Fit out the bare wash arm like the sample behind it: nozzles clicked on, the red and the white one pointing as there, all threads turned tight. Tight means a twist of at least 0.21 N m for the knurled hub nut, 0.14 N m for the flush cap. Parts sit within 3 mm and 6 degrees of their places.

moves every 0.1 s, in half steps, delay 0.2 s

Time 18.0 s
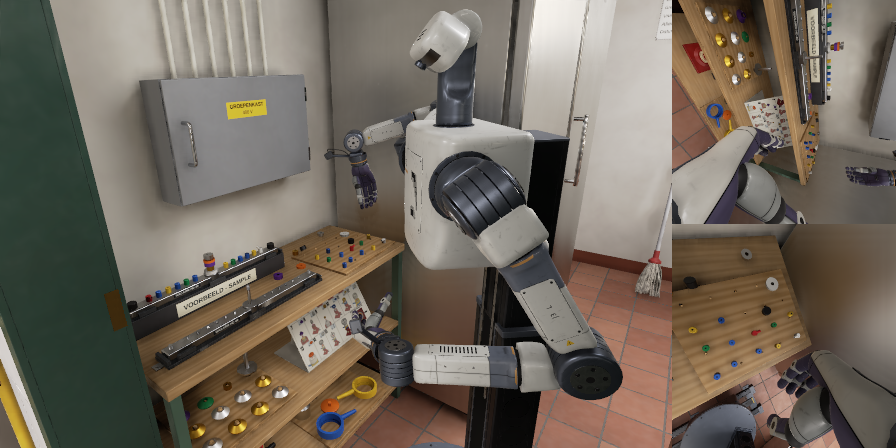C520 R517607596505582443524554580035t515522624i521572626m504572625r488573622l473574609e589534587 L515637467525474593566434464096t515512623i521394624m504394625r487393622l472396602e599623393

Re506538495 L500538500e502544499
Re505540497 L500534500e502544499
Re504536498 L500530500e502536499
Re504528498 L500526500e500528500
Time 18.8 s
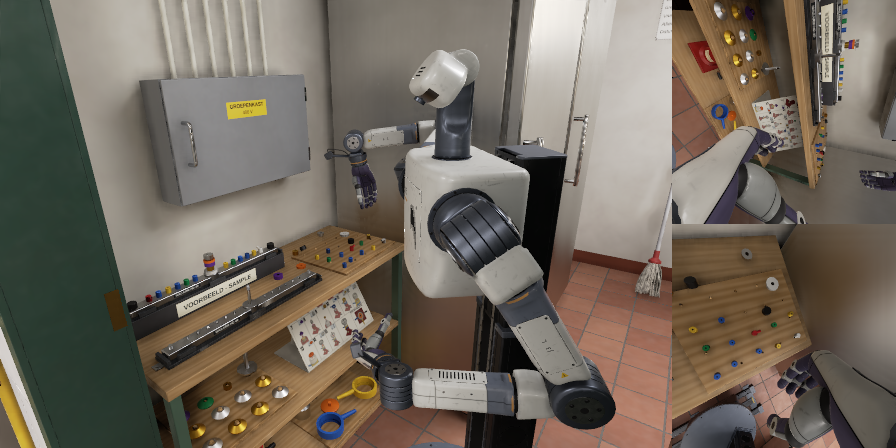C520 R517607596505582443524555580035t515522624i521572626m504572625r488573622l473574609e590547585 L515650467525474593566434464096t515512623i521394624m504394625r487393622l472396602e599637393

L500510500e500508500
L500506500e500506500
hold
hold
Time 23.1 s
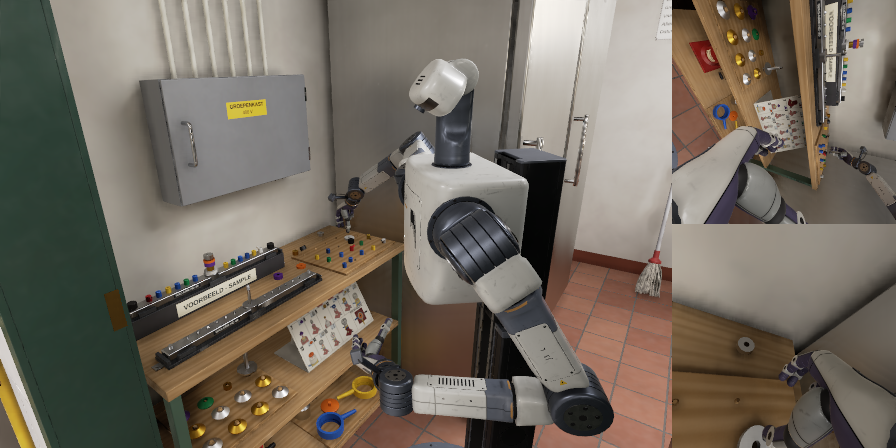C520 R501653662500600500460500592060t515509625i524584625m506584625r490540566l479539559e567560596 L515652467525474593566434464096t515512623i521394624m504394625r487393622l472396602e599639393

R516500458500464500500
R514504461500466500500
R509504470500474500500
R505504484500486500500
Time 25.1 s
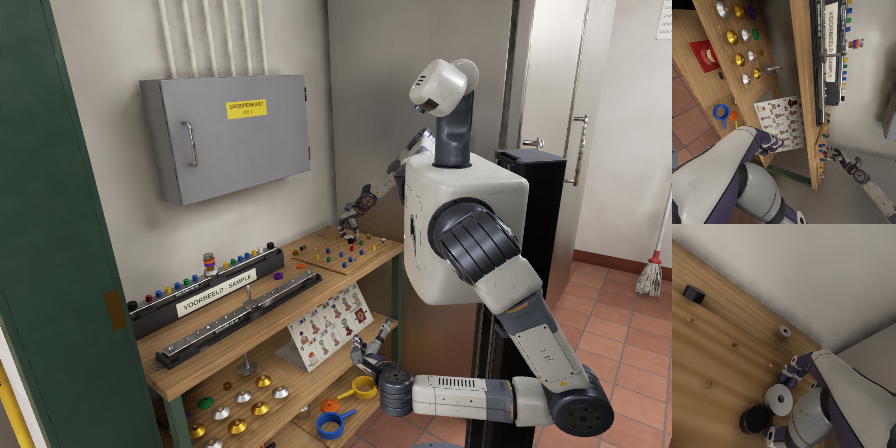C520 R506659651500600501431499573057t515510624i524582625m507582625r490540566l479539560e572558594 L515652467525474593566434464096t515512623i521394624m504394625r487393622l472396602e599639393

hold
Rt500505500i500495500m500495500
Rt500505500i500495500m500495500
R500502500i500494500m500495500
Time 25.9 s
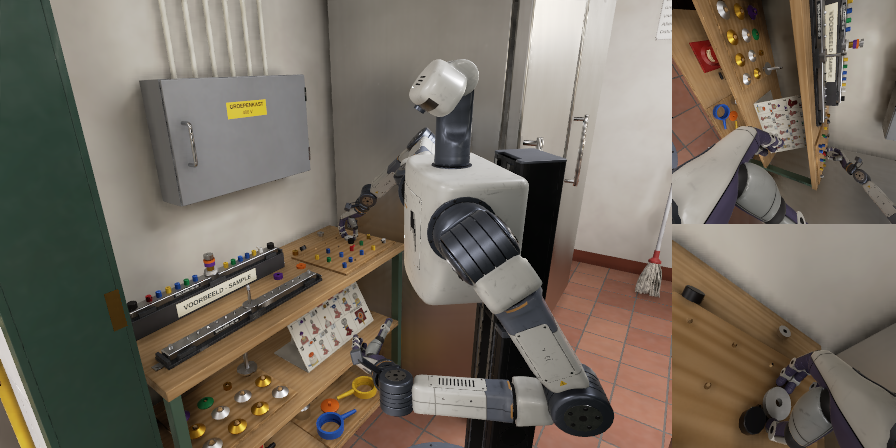C520 R506659651500600501431499573039t515518624i524574626m506570625r490540566l479539560e572558594 L515652467525474593566434464096t515512623i521394624m504394625r487393622l472396602e599639393

Rt500499500i500494500
Rt500502500i500499500m500498499
Rt501508499i500499499m500496499r500500498l500500498
Rt501510499i499498499m500496499r500500497l501500497
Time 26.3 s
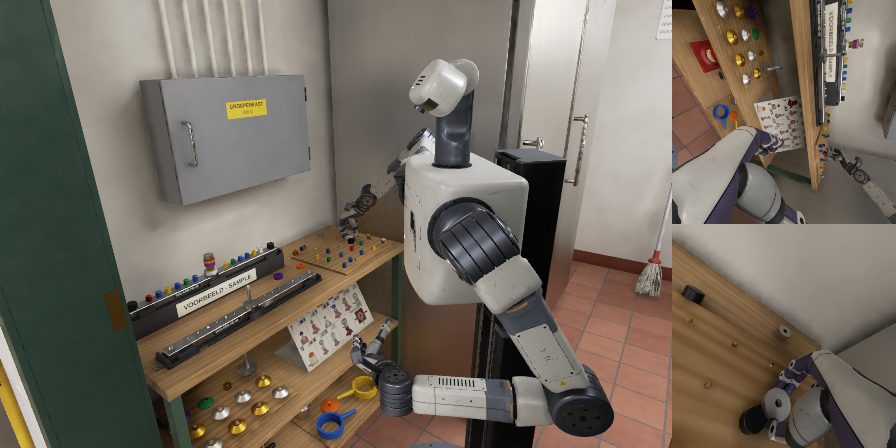C520 R506659651500600501431499573036t515518624i524569626m506569625r490540566l479539560e572558594 L515652467525474593566434464096t515512623i521394624m504394625r487393622l472396602e599639393

Rm500496499r500500497
Rr500500497l501501497
Rr500500497
Rr500500497l500500498
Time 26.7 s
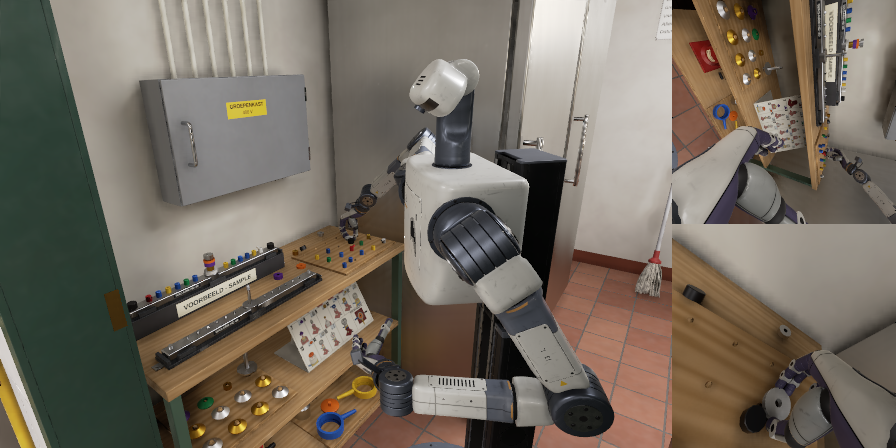C520 R506659650500600500431500573034t515519624i523569625m506568625r490540562l479540556e572558594 L515652467525474593566434464096t515512623i521394624m504394625r487393622l472396602e599639393

Rr500500497l500500498
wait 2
R499490503r500501498l500501499
R498478501
R497466495e523492492
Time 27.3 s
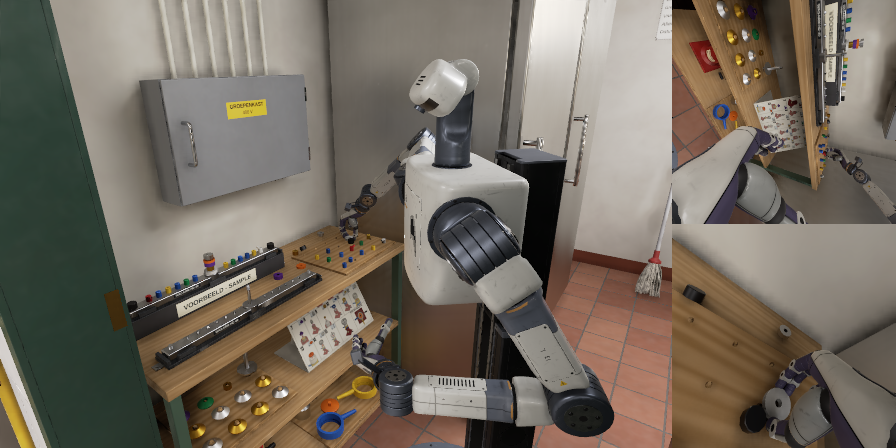C520 R506659650500600500431500573034t515519624i523569625m506568625r490540559l479540553e572558594 L515652467525474593566434464096t515512623i521394624m504394625r487393622l472396602e599639393

R491462482r499502499l500501499
R474466455498502501500
R457472426
R443474408e521510493
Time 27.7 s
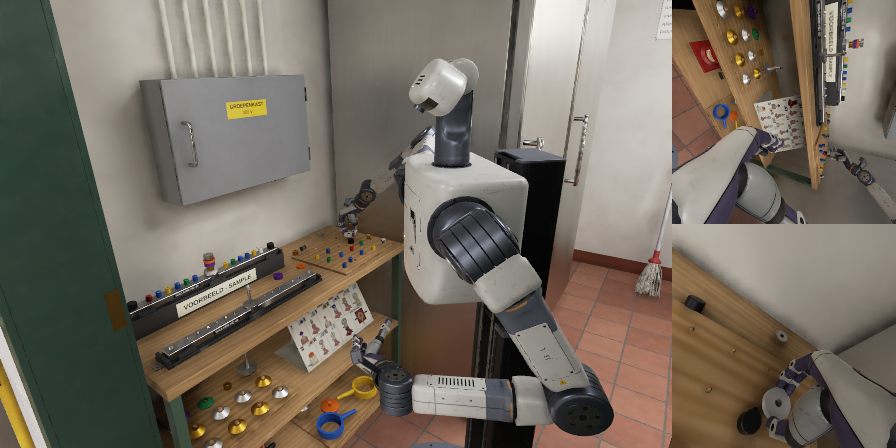C520 R504652646500600500432500573034t515519624i523569625m506568625r490542557l478541552e577556593 L515652467525474593566434464096t515512623i521394624m504394625r487393622l472396602e599639393

R443472404500502500500e516518496
R442472402e503518501
R443474404500502500500e489514506
R442478402e478514509
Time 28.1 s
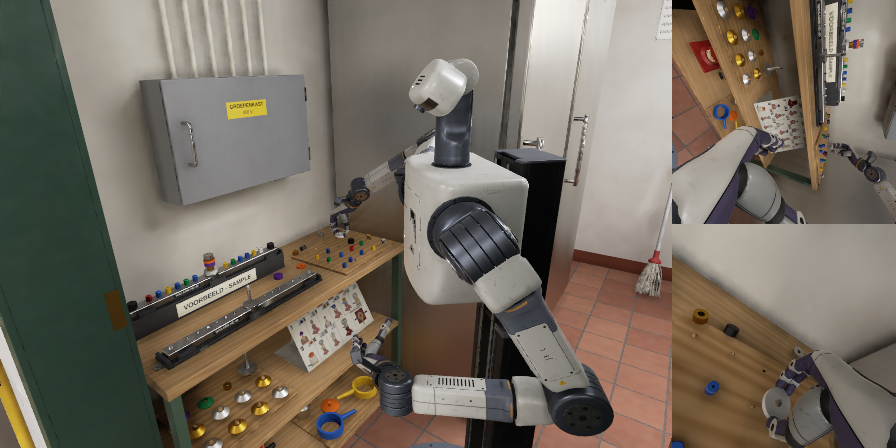C520 R494647629500600500433500574034t515519624i523569625m506568625r490543557l478542552e580558592 L515652467525474593566434464096t515512623i521394624m504394625r487393622l472396602e599639393

R442480402e468518512
R443480404500502500500
R442480402
R443482399
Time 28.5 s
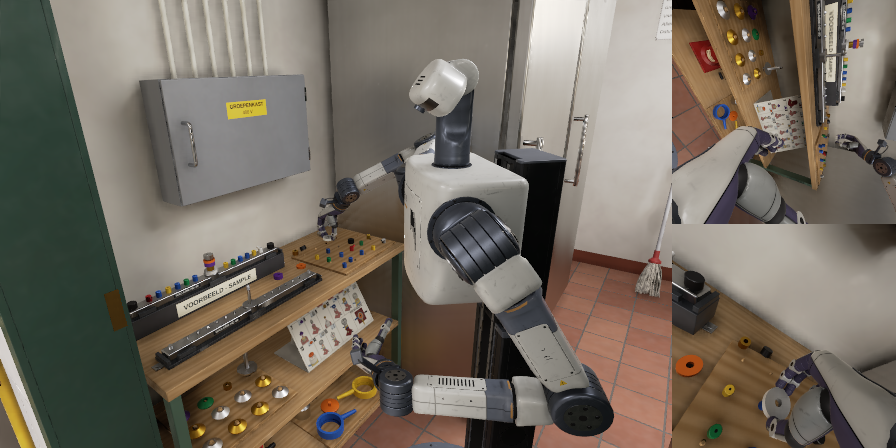C520 R482642609500600500433500574034t515519624i523569625m506568625r490543557l478542552e574562594 L515652467525474593566434464096t515512623i521394624m504394625r487393622l472396602e599639393

R444484401
R442486402500502500500
R442488402
R441488400
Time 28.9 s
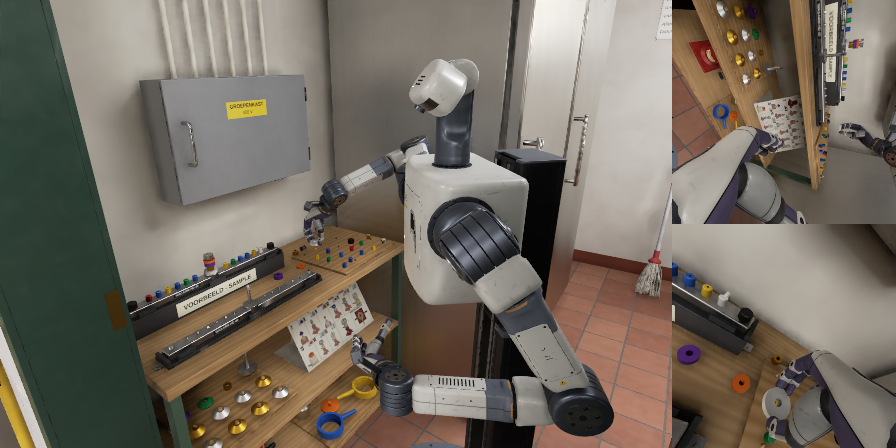C520 R470638588500600501434499575034t515519624i523569625m506568625r490543557l478542552e559565598 L515652467525474593566434464096t515512623i521394624m504394625r487393622l472396602e599639393

R441488400499502498500
R441490400
R441490400e382520483
R441492400e381514472
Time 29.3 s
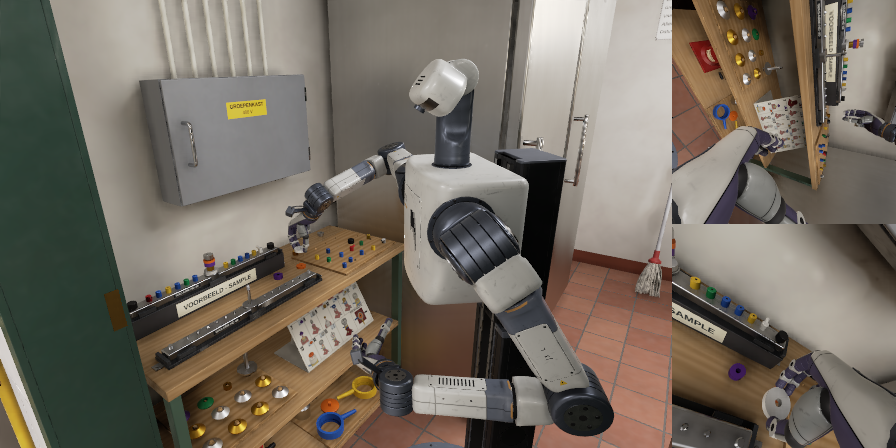C520 R458636568500600500435500576034t515519624i523569625m506568625r490543557l478542552e537570597 L515652467525474593566434464096t515512623i521394624m504394625r487393622l472396602e599639393

R441494400500502500500e381514463
R443496399e383512453
R443496399t499507499e390514445
R442498402500502500500e393512434
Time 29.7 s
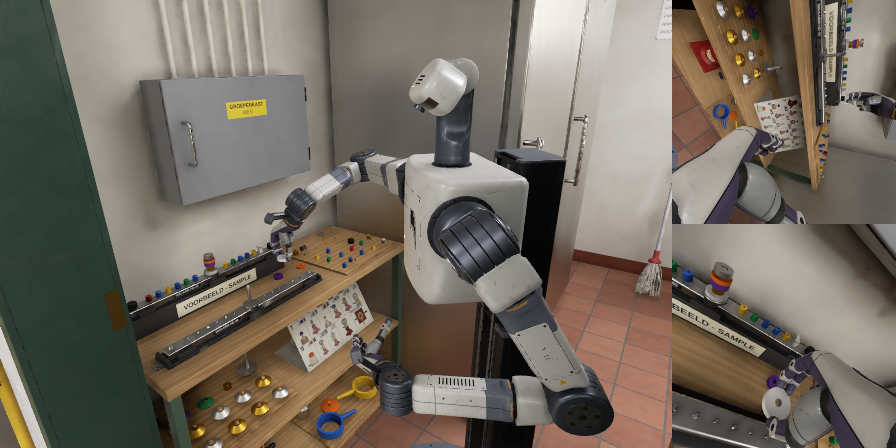C520 R446634547500600500436500577034t515519624i523569625m506568625r490543557l478542552e512573589 L515652467525474593566434464096t515512623i521394624m504394625r487393622l472396602e599639393

R443500404
R448500410
R453500419
R461500435
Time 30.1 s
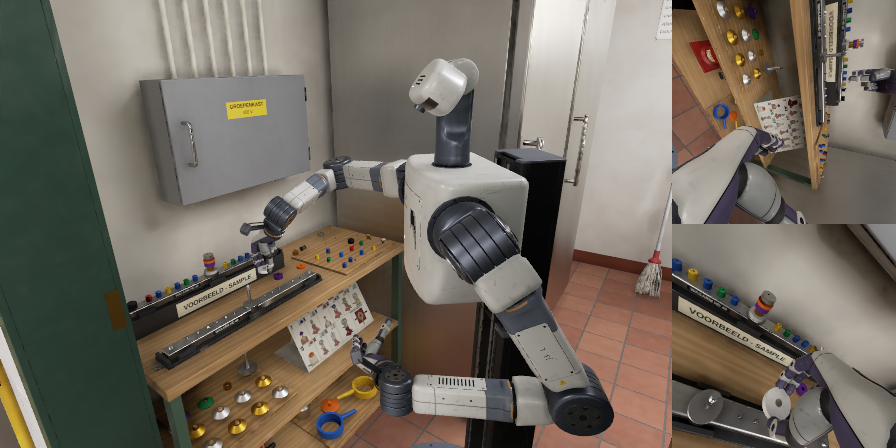C520 R434634527500600500437500578034t514520624i523569625m506568625r490543557l478542552e492576575 L515652467525474593566434464096t515512623i521394624m504394625r487393622l472396602e599639393

R471502450498502501500
R484502474
R495500491
hold
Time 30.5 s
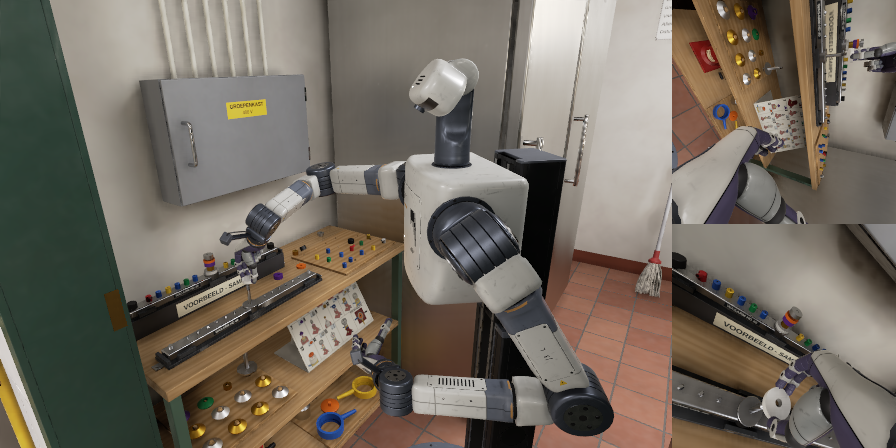C520 R427634514500600500438500578034t514520624i523569625m506568625r490543557l478542552e483577566 L515652467525474593566434464096t515512623i521394624m504394625r487393622l472396602e599639393

hold
hold
R499502503t501507499i500497500
R501506506
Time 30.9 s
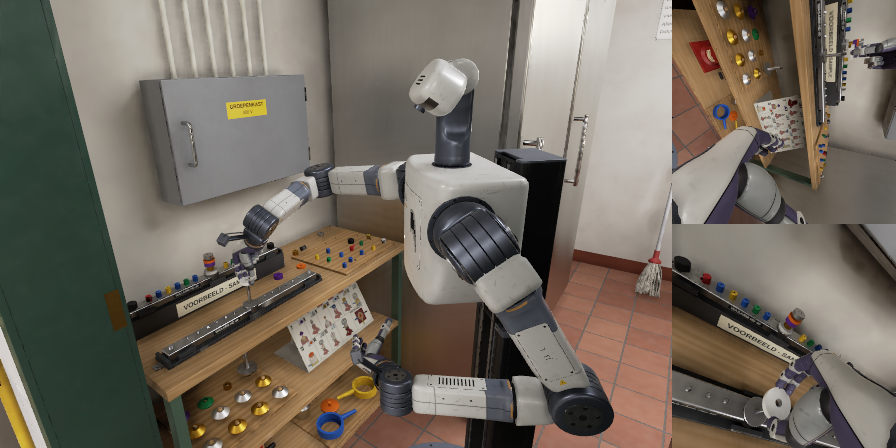C520 R427634513500600500438500578034t514520624i523569625m506568625r490543557l478542552e483577566 L515652467525474593566434464096t515512623i521394624m504394625r487393622l472396602e599639393

R502510508
R501510506
R499510503
R500512500
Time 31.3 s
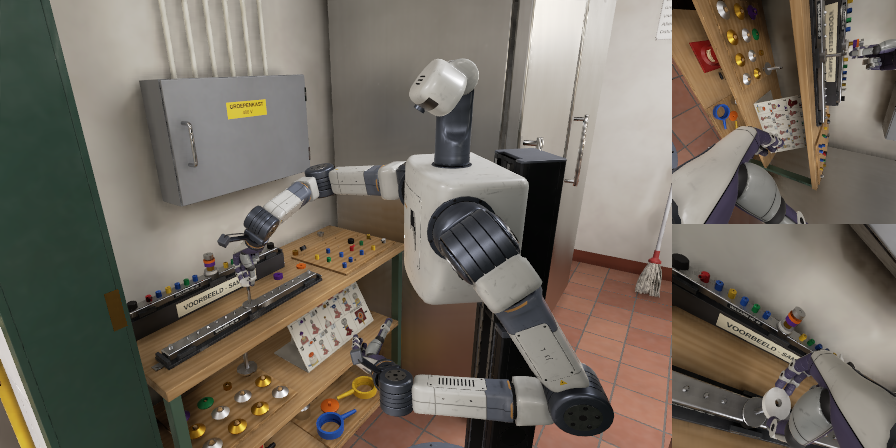C520 R427636515500600500438500578034t514519624i524569626m506568625r490543557l478542552e484577567 L515652467525474593566434464096t515512623i521394624m504394625r487393622l472396602e599639393

R500512500
R500512500
R500512500
R500512500
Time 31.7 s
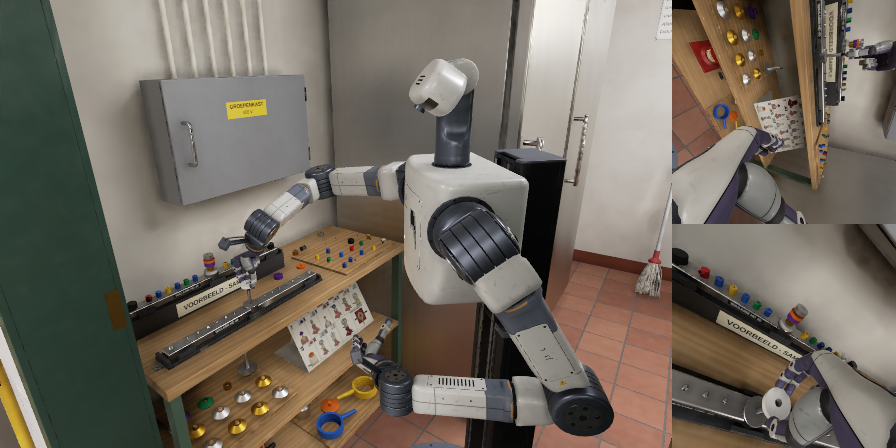C520 R427638515500600500438500578034t514519624i524569626m506568625r490543557l478542552e484579566 L515652467525474593566434464096t515512623i521394624m504394625r487393622l472396602e599639393

R500512500
R500512500
R500512500
R500512500
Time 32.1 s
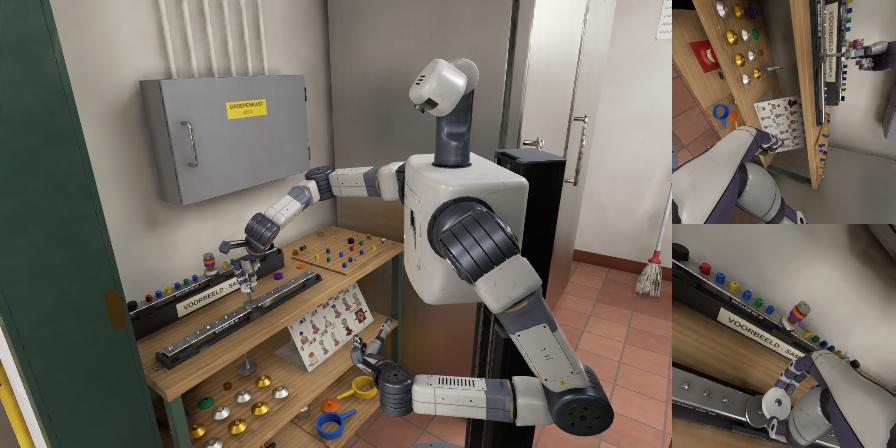C520 R427641515500600500438500578034t514519624i524569626m506568625r490543557l478542552e484580566 L515652467525474593566434464096t515512623i521394624m504394625r487393622l472396602e599639393

R500512500
R500512500
R500510500
R500510500
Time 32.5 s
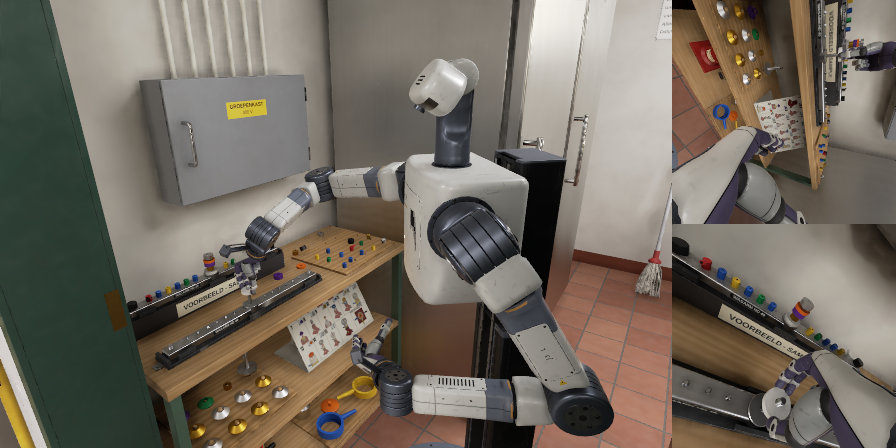C520 R427644515500600500438500578034t515519624i524569626m506568625r490543557l478542552e484581566 L515652467525474593566434464096t515512623i521394624m504394625r487393622l472396602e599639393

R500512500
R500512500
R500512500
R500512500
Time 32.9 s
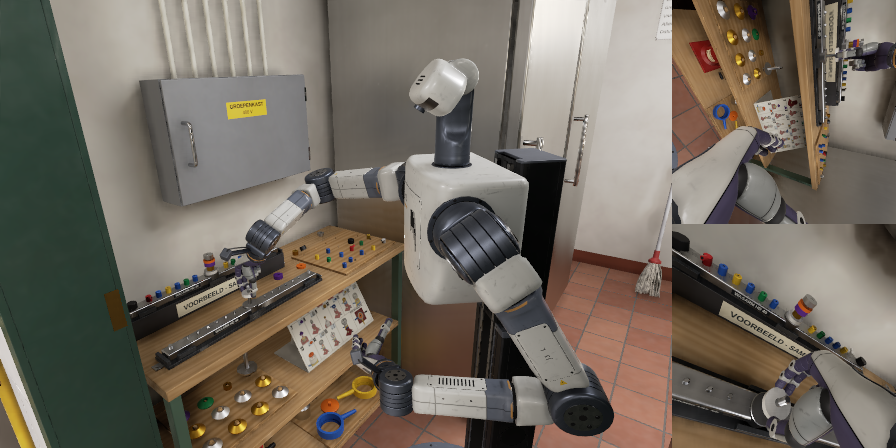C520 R427646515500600500438500578034t515519624i524569626m506568625r490543557l478542552e484582566 L515652467525474593566434464096t515512623i521394624m504394625r487393622l472396602e599639393

R500512500
R500512500
R500512500
R500512500
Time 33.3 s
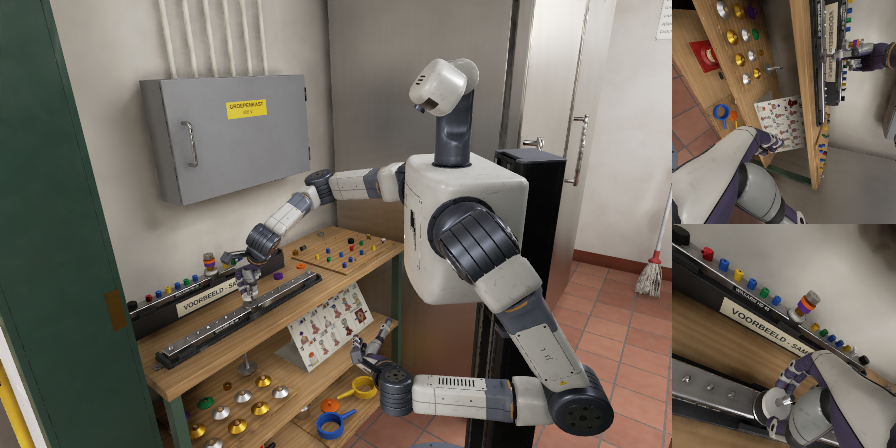C520 R427648515500600500438500578034t515519624i524569626m506568625r490543557l478542552e484583565 L515652467525474593566434464096t515512623i521394624m504394625r487393622l472396602e599639393

R500510500
R500510500
R500512500t502508499i500497499
R500514500
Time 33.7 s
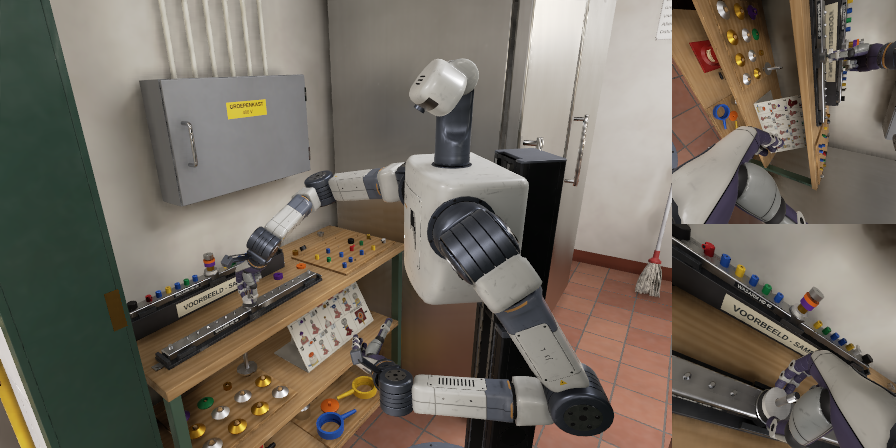C520 R427650515500600500438500578034t515519624i524569626m506568625r490543557l478542552e484584565 L515652467525474593566434464096t515512623i521394624m504394625r487393622l472396602e599639393

R500512500
R500508500
hold
hold
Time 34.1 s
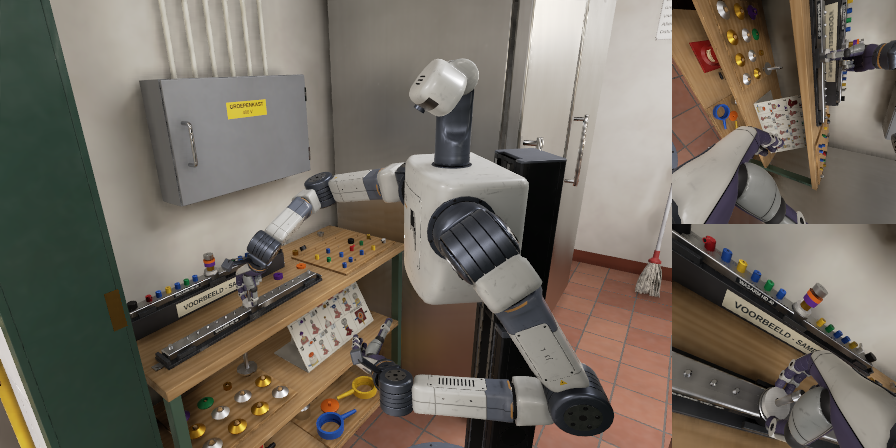C520 R427653515500600500438500578034t516519624i524569625m506568625r490543557l478542552e484585565 L515652467525474593566434464096t515512623i521394624m504394625r487393622l472396602e599639393

Rt500505499i500498499m500498499
Rt500501500i500499500m500499500
Rt500498500i500502500m500502500
Rt500496500i500504500m500504500
Rt500495500i500508500m500509500r500499501l500499501
R500500500t500497500r500498503l501498503
Rt500501500r500499503l500499502
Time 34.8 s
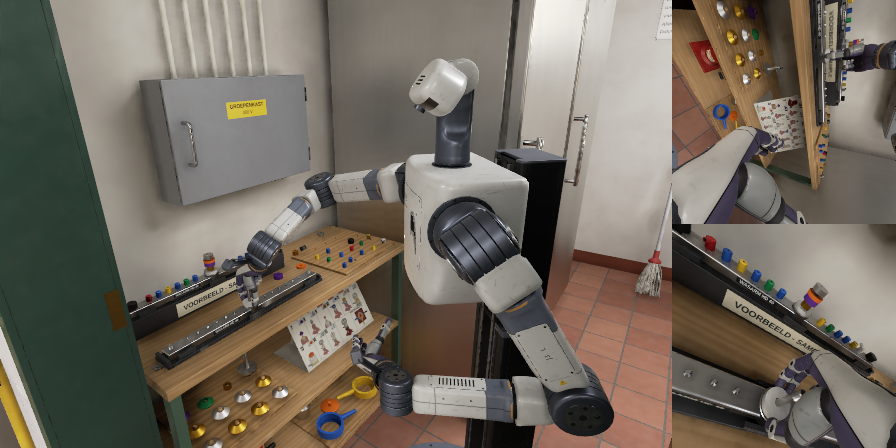C520 R427653515500600500438500578040t516516624i524572625m506571625r490543557l478542552e484585565 L515652467525474593566434464096t515512623i521394624m504394625r487393622l472396602e599639393

Rm500501500r501498504l501498503
Ri499500500r500499505l501498503
R500498500
R500494500r500501503l500500502
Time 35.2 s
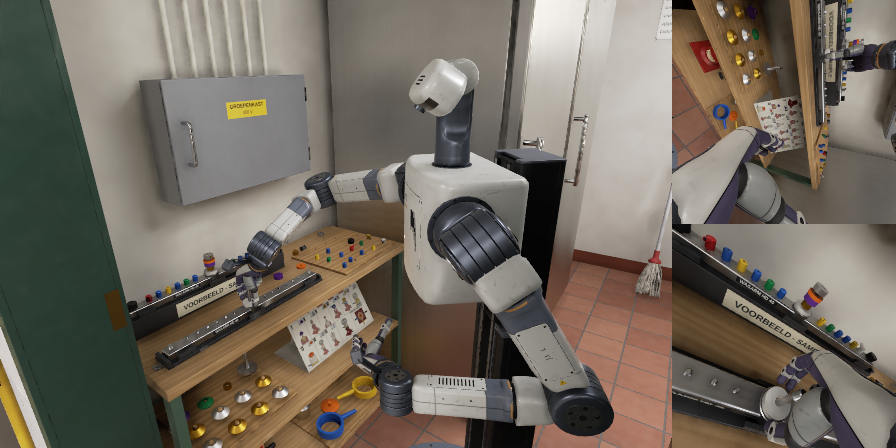C520 R427653515500600500438500578046t516516624i524577625m506577625r490540561l478539555e484585565 L515652467525474593566434464096t515512623i521394624m504394625r487393622l472396602e599639393

R500488500r500500502
R501476502l500500501
R501458506502498499500r500500501l500500501
R500446513503496501500
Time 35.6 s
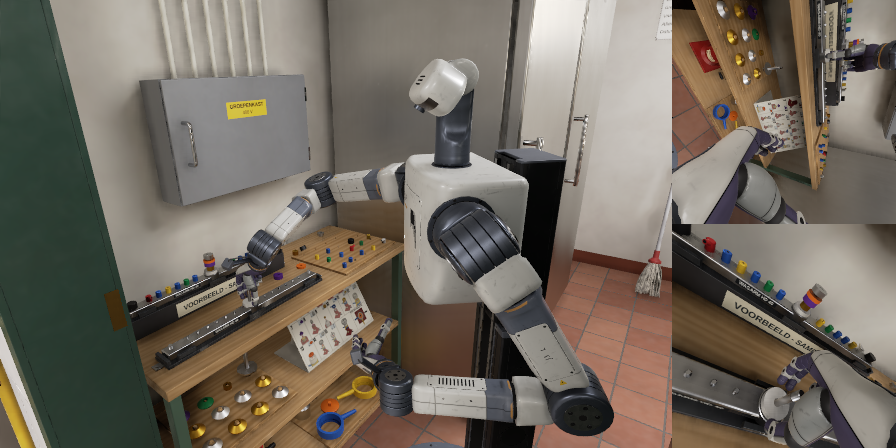C520 R427651515500600500438500578045t516516624i523577625m506577625r490540565l478538558e484584565 L515652467525474593566434464096t515512623i521394624m504394625r487393622l472396602e599639393

R500442522501492502500l501501501
R502450542501486502500
R503466575503476501500
R505480604504466503500
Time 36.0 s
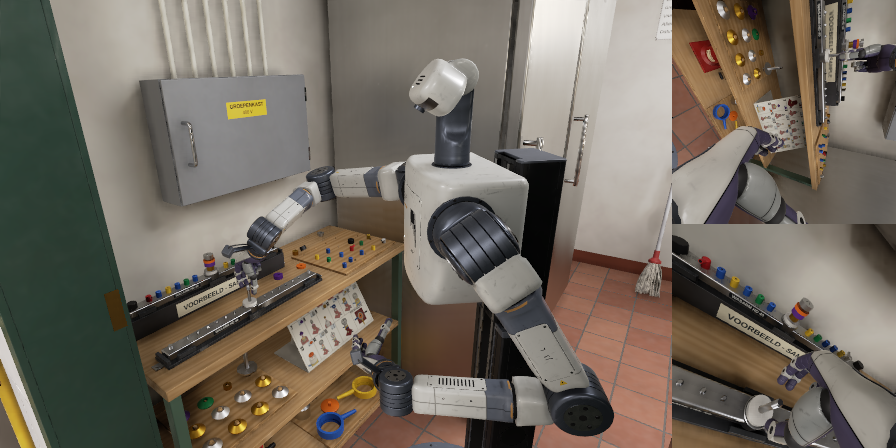C520 R427640518499600501434499575045t516516624i523577625m506577625r490540566l479539559e488578571 L515652467525474593566434464096t515512623i521394624m504394625r487393622l472396602e599639393

R507488616503462505500
R507488616503462505500
R506488614503462505500
R506488614503462505500
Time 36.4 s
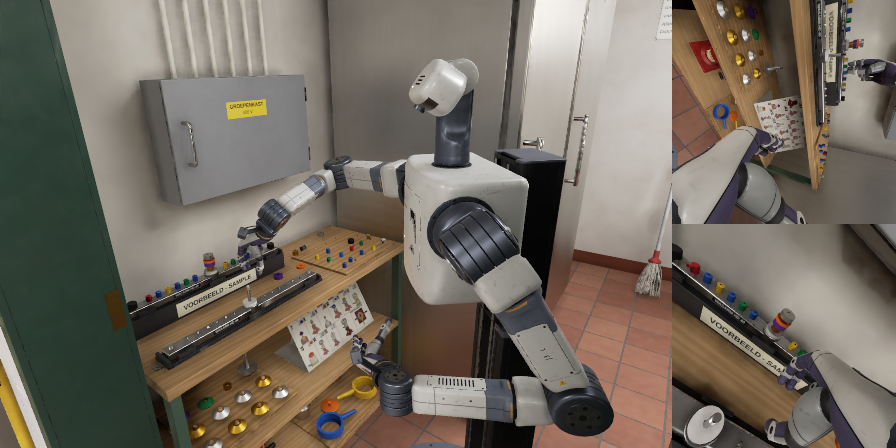C520 R428636539496600503419496558045t516516624i523577625m506577625r490540566l479539559e507574587 L515652467525475593566434464096t515512623i521394624m504394625r487393622l472396602e599639393

R507488616504462507500
R505488613504464507500
R505490599501468506500
R503494584500472504500
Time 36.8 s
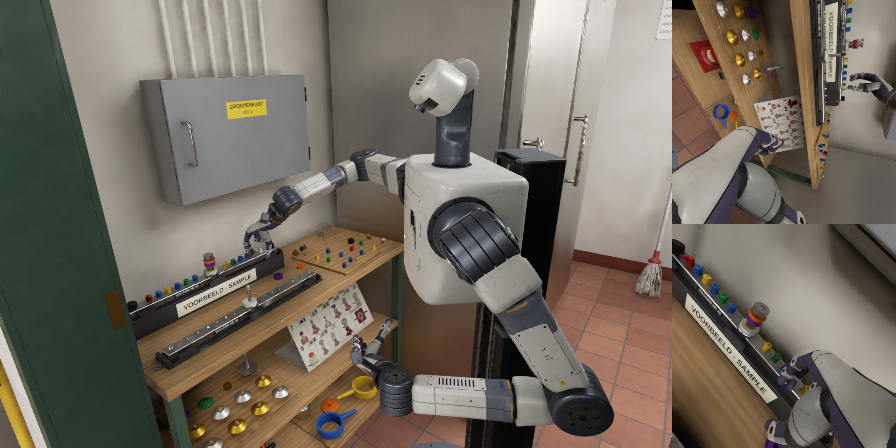C520 R429633563492600503406491534045t516516624i523577625m506577625r490540566l479539559e529571595 L515652467525474593566434464096t515512623i521394624m504394625r487393622l472396602e599639393

R503498566500478504500
R502500546501484502500
R501500524
R499500507
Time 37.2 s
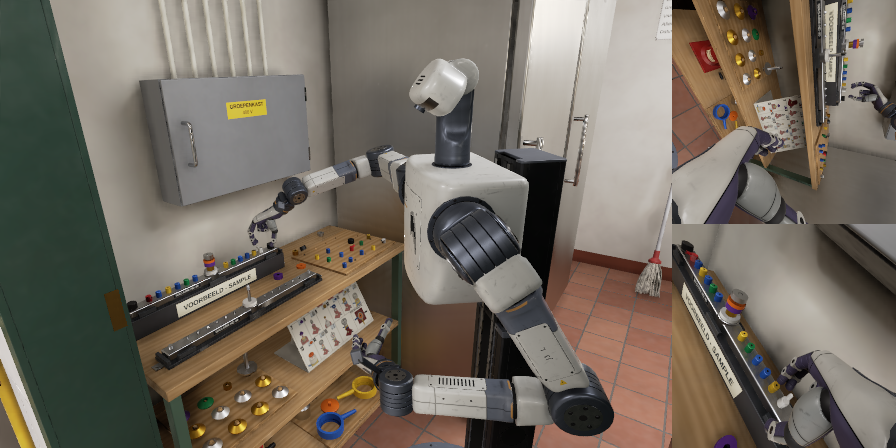C520 R429632579488599502402488516045t516516624i523577625m506577625r490540566l479539559e537569597 L515652467525474593566434464096t515512623i521394624m504394625r487393622l472396602e599639393

hold
hold
hold
B501501493
B503504480
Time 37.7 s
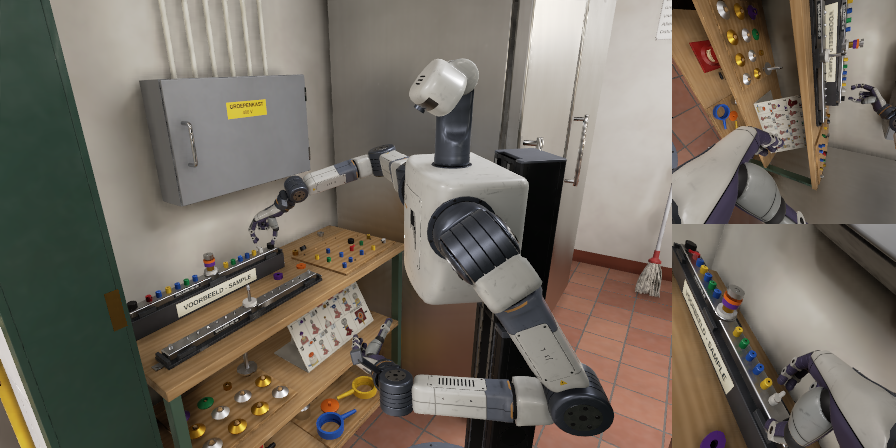C520 R429632581488599502402488514045t516516624i523577625m506577625r490540566l479539559e537569597 L515652467525474593566434464096t515512623i521394624m504394625r487393622l472396602e599639393

B505507465
B508509452
B510512441
B510514433
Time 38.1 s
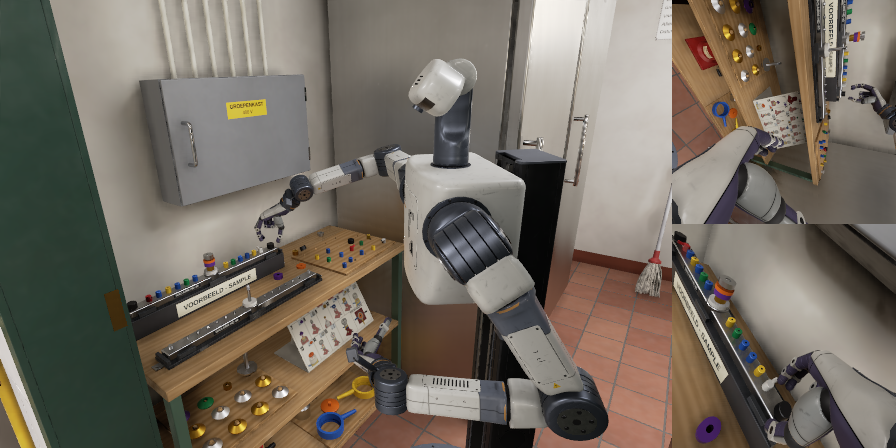C520 R438632589489599503403488522045t516516624i523577625m506577625r490540566l479539559e549569597 L514652469532474591563434459096t515512623i521394624m504394625r487393622l472396602e591639387

B510515430
B509515432
B507514437
B505512446
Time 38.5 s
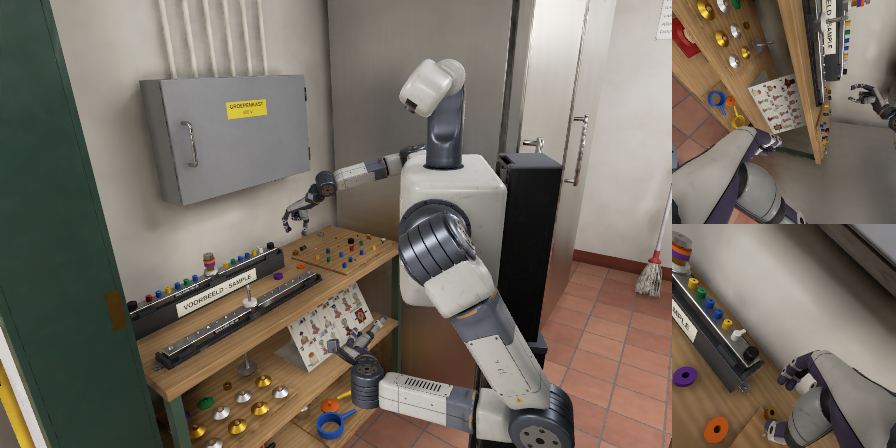C520 R463632607489599505409488541045t516516624i523577625m506577625r490540566l479539559e574569592 L513652474550474583553434447096t515512623i521394624m504394625r487393622l472396602e571639378

B504510458
B503506472
B501502488
hold
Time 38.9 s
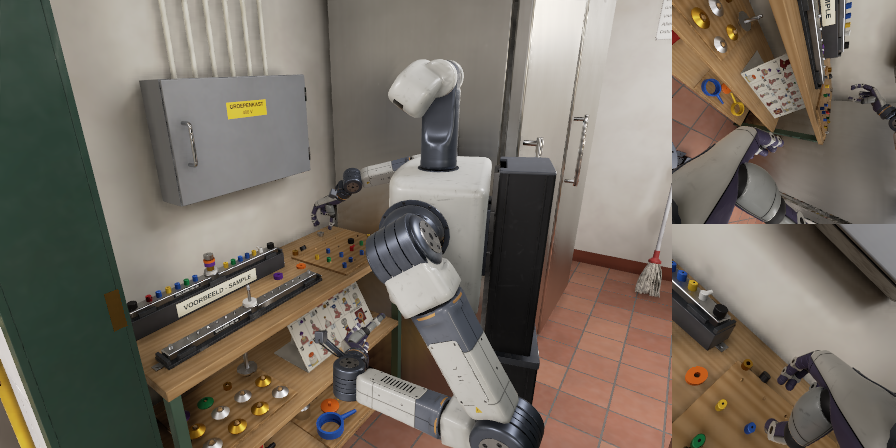C520 R484632616490599507417488554045t516516624i523577625m506577625r490540566l479539559e590569585 L514652477562474574544434440096t515512623i521394624m504394625r487393622l472396602e558639374

hold
hold
hold
R497524499
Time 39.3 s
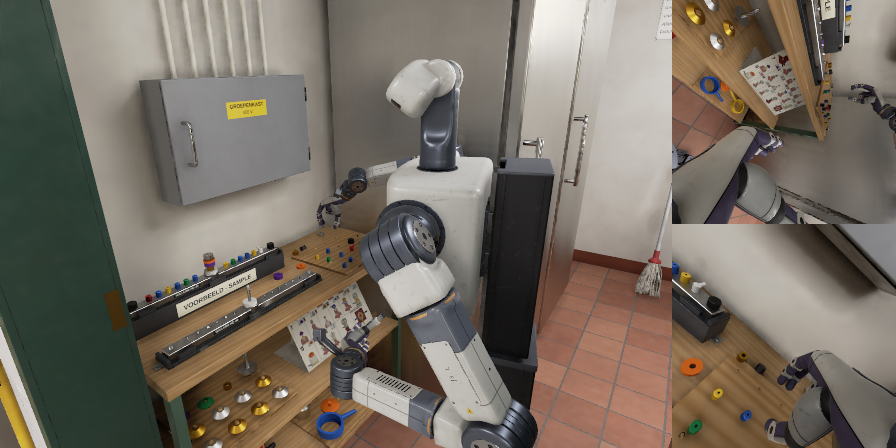C520 R486632617490599507417488555045t516516624i523577625m506577625r490540566l479539559e590569585 L514652477563475573544434439096t515512623i521394624m504394625r487393622l472396602e558639374

R496550500
R493570499
R493576499500498500500
R495568498
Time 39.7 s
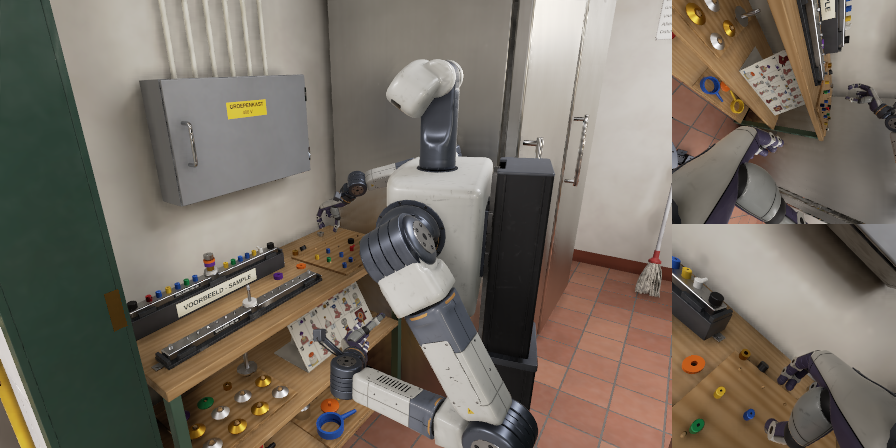C520 R485639617491599507417488555045t516516624i523577625m506577625r490540566l479539559e587571586 L514652477563474573544434439096t515512623i521394624m504394625r487393622l472396602e558639374

R495552498
R497528499
hold
hold
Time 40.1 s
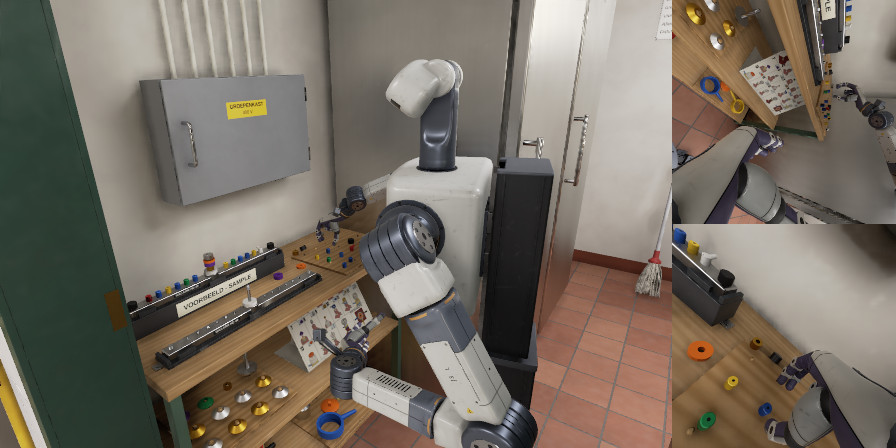C520 R484651616490599506417489554045t516516624i523577625m506577625r490540566l479539559e583573587 L514652477563474573544434439096t515512623i521394624m504394625r487393622l472396602e558639374

hold
R500502500t499505500i500495500m500495500
R500504500
R500506500t500505500i500495500m500495500
R502508499t500504500i500495500m500495500
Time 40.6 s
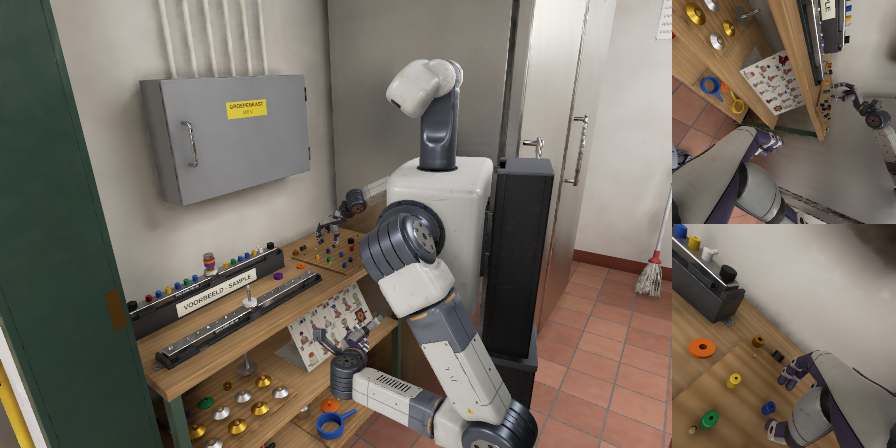C520 R484652616490599507417488554041t515519624i523574625m506575625r490540566l479539559e583573587 L514652477563474573544434439096t515512623i521394624m504394625r487393622l472396602e558639374

R503514501t500504500i500495500m500495500
R503520501t500504500i500495500m500495500
R503520501t500504500i500495500m500495500
R500518500t500505500i500495500m500495500
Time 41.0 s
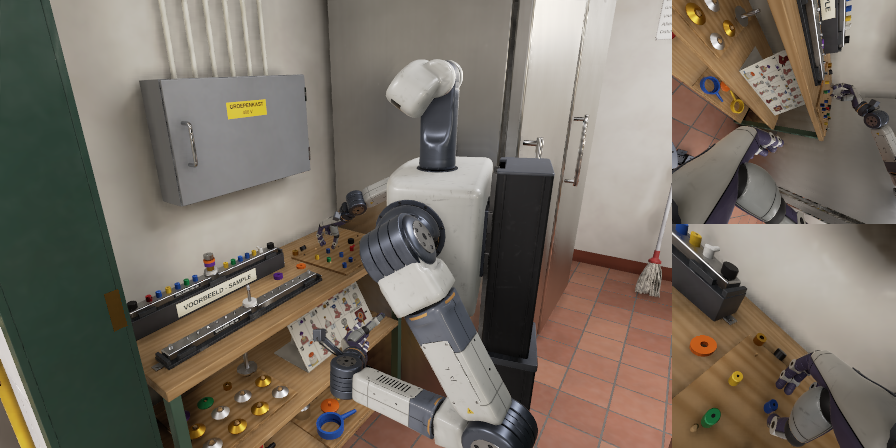C520 R484655617490599507417488554028t515524624i523567625m506567625r490540566l479539559e583574587 L514652477563474573544434439096t515512623i521394624m504394625r487393622l472396602e558639374

R500512500t500505500i500495500m500495500
Rt500505500i500495500m500495500
Rt500505500i500495500m500495500
Rt500505500i500495500m500495500
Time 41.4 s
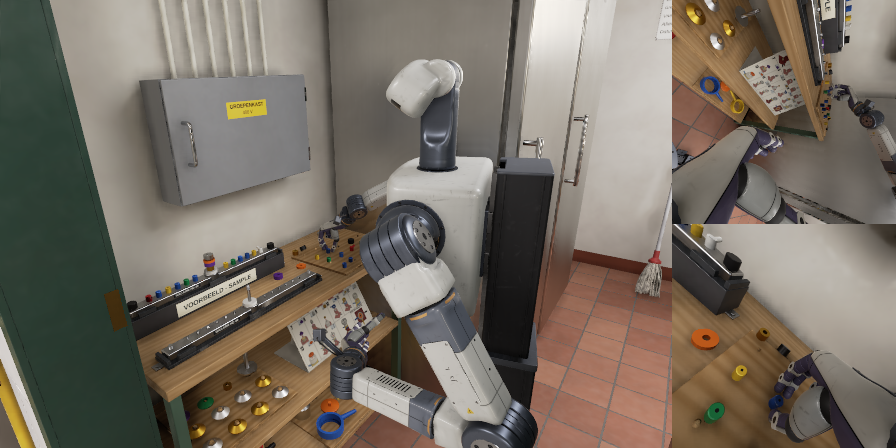C520 R484658617490599507417488554017t515529625i523562625m506562625r490540566l479539559e582575587 L514652477563474573544434439096t515512623i521394624m504394625r487393622l472396602e558639374

Rt500505500i500495500m500495500
Rt500500499i500499500m500495500
Rt500506498i499497499m500498499
Rt501512496i499495497m500496497r500500497l500500498
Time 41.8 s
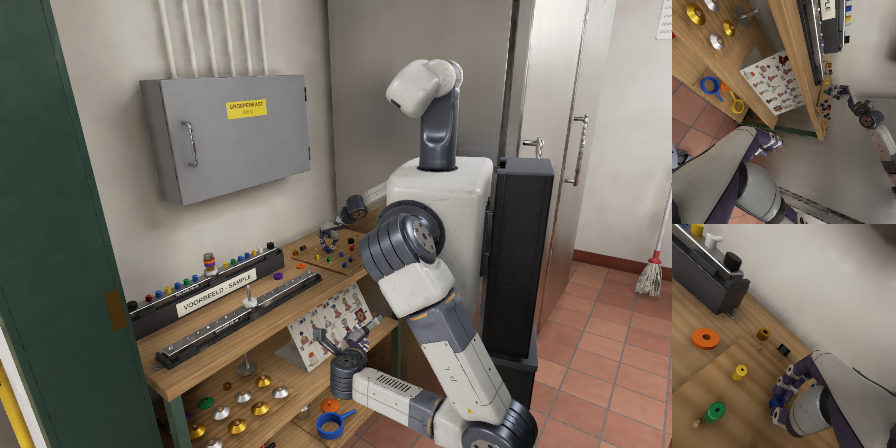C520 R484658617490599507417488554010t515533625i524558626m506557626r490540566l479539559e582575587 L514652477563474573544434439096t515512623i521394624m504394625r487393622l472396602e558639374

Ri499494498
Rr500500497l501500497
Rm499496498r500500497
Ri499494498r500500497l501501498
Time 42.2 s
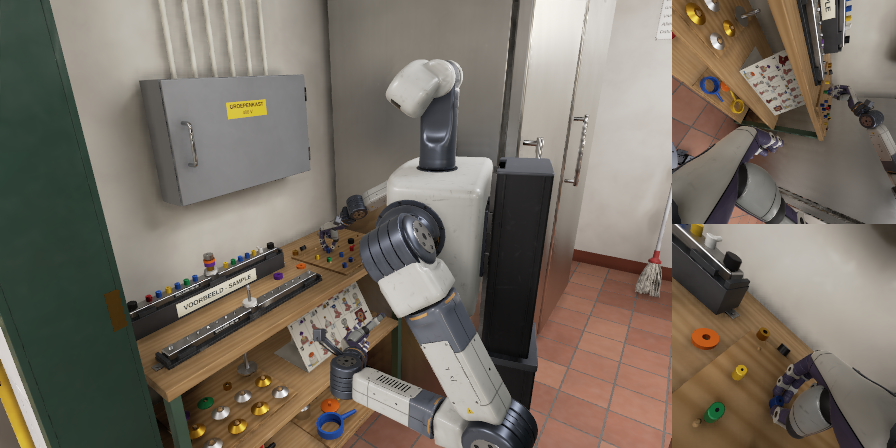C520 R485658617490599507417488554008t515534624i524558626m507557625r490540564l479539557e582575587 L514652477563474573544434439096t515512623i521394624m504394625r487393622l472396602e558639374

Rr500500497l500500498
R500494500t501511497r500500497l500500498
R500484500l500500498
R496472493t501512497r500501497l500501498
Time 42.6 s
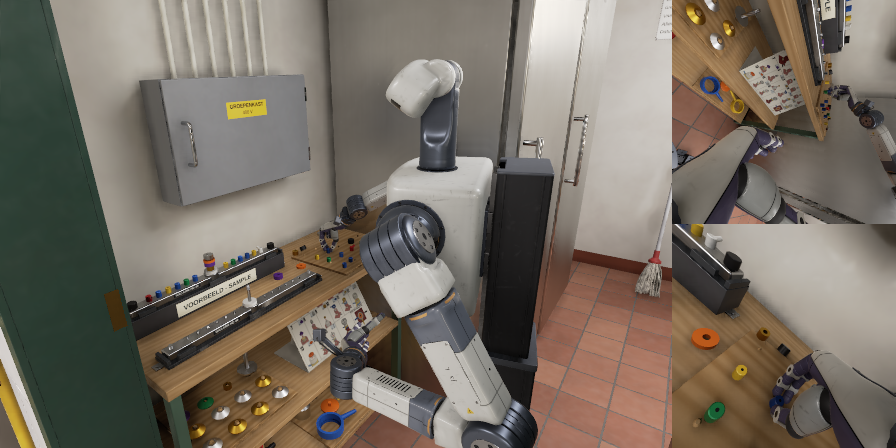C520 R485658617490599507417488554008t515534624i524558626m506556625r490540560l479540555e582575587 L514652477563474573544434439096t515512623i521394624m504394625r487393622l472396602e558639374

R490468481500502500500i498493498m500495498l500501498
R480468457500504500500i498493497
R466470427500506500500t502512496r499501499l500501499
R458474407500508500500
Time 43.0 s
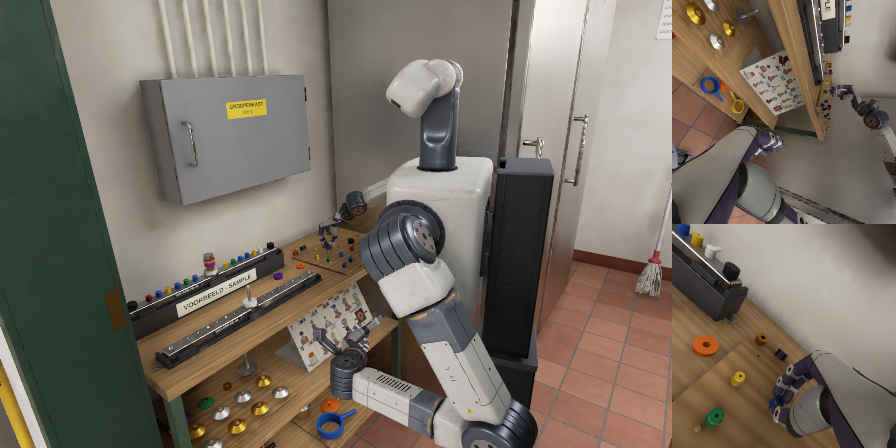C520 R483652614490599507417488555008t515534624i524558626m506557625r491541557l479540552e583574587 L514652477563474573544434439096t515512623i521394624m504394625r487393622l472396602e558639374

R453478398500510500500t502514495i499492497r499501499l500501499
R452482396500510500500r500501499e446506508
R452484394500510500500r500502499
R452486394500510500500t501513496m500494497
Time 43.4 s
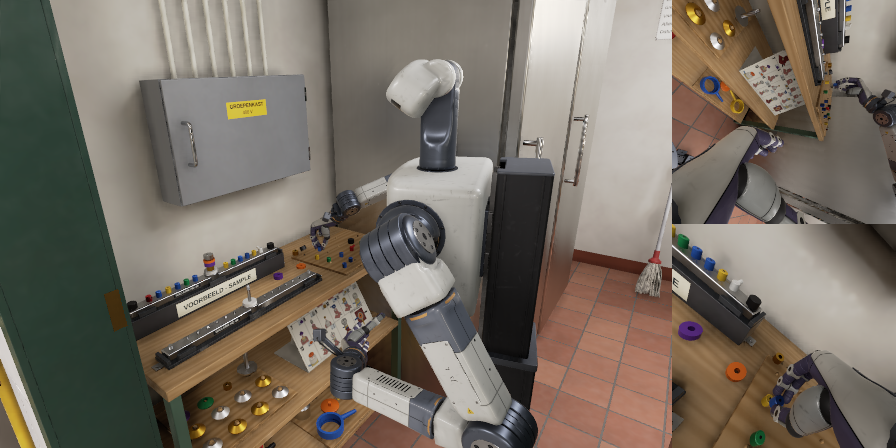C520 R475647595491599507421488560007t515535624i524558625m506556625r490542556l478542551e576575588 L514652477563474573544434439096t515512623i521394624m504394625r487393622l472396602e558639374

R453492394499510498500
R452496394500508500500
R452498394500508500500
R455502397500510500500
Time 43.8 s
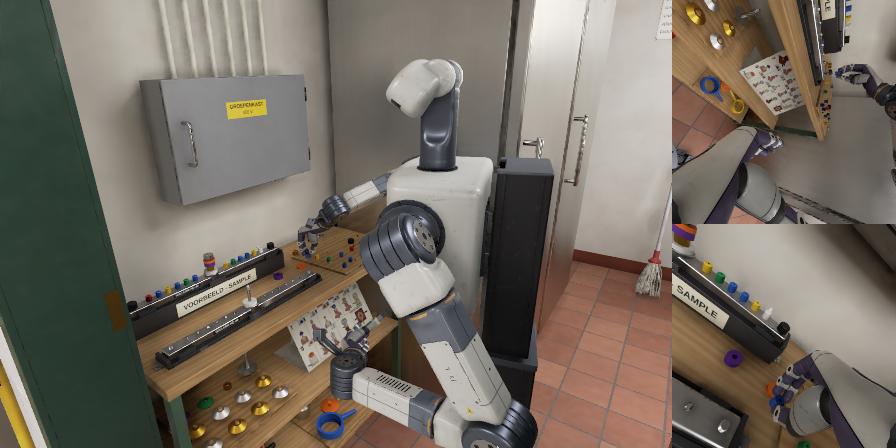C520 R465644573491599508425488565007t515535624i524558625m506556625r490543556l478542551e559580588 L514652477563474573544434439096t515512623i521394624m504394625r487393622l472396602e558639374

R454506400500510500500
R459508409500508500500
R466508427499506498500e422514471
R479506450499504498500e448510478
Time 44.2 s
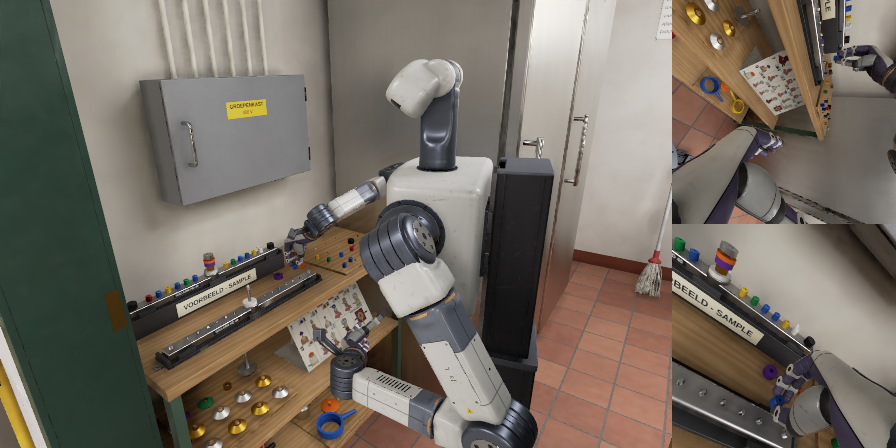C520 R456645552491599509430488570007t515535624i524558625m506556625r490543556l478542551e538586582 L514652477563474573544434439096t515512623i521394624m504394625r487393622l472396602e558639374

R488504472e469508484
R494504485500502500500e485506492
hold
hold
